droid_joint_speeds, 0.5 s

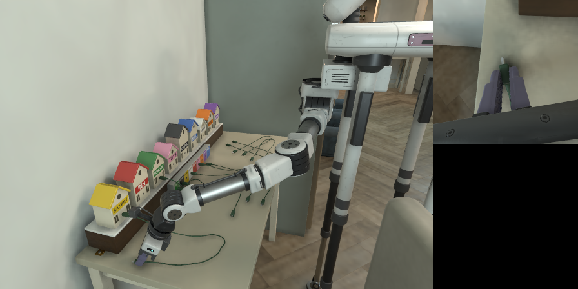R joints -86 83 101 55 -100 -47 18, 687 600 17, 49 15 -86, 31 -95 0, 12. Torso joints 663. Base. Camera 257 1086 642, 32 -86 -40, -94 -34 -3

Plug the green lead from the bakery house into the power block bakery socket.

[-0.08, 0.22, -0.01, 0.21, -0.03, -0.11, -0.16, 1.00, 0.006, 0.000, 0.000, 0.000]
